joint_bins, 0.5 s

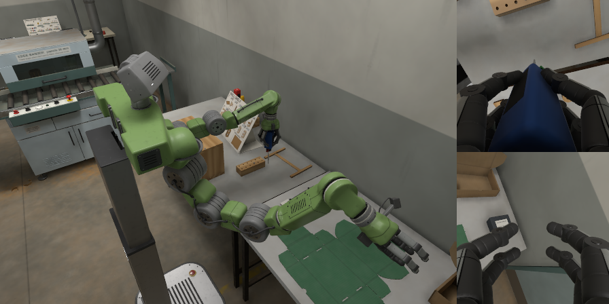R joints 60 35 50 59 34 -108 75, 426 -790 537, 40 -71 -57, -35 -70 62, 35, tips 19 -25 146, 18 26 147, -18 25 147, -18 -25 146. L joints -9 52 33 23 55 -139 -134, 675 91 299, -3 -2 -100, 95 -30 -2, 19, tips 23 16 144, 18 -19 145, -18 -14 144, -18 16 144. Torso joints 750. Base. Camera -179 -952 1211, 40 70 -59, 85 -52 -4

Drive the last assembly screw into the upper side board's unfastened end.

128 128 127 128 128 129 128 71 128 128 128 128 128 128 128 128 128 128 128 128 162 120 103 142 103 164 117 9 128 128 128 128 128 128 128 128 128 128 128 128 128 128 128 128
